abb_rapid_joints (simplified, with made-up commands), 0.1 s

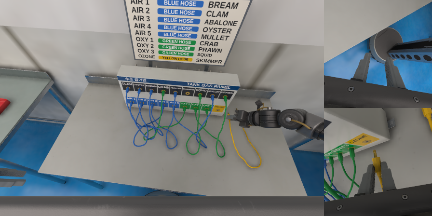R joints 37 59 -65 90 -29 -10 111, 546 -374 103, 50 36 -79, -9 -88 -46, 14. L joints 40 106 -85 118 -34 24 54, 222 490 233, 10 -54 -84, -75 -59 29, 30. Torso joints 923. Base. Head 0 54. Camera 123 0 789, 58 0 -81, 0 -100 0
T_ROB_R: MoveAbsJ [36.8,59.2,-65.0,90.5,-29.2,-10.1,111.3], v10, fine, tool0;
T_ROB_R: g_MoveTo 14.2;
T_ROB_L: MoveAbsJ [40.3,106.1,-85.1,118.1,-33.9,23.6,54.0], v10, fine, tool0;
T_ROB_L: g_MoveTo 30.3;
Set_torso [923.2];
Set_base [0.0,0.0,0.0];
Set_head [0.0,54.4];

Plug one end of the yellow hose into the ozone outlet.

T_ROB_R: MoveAbsJ [28.3,60.9,-63.6,96.7,-20.2,-8.6,113.0], v400, fine, tool0;
T_ROB_R: g_MoveTo 0.0;
T_ROB_L: MoveAbsJ [40.3,106.0,-85.0,117.9,-34.0,23.6,54.0], v10, fine, tool0;
Set_head [-0.1,54.6];
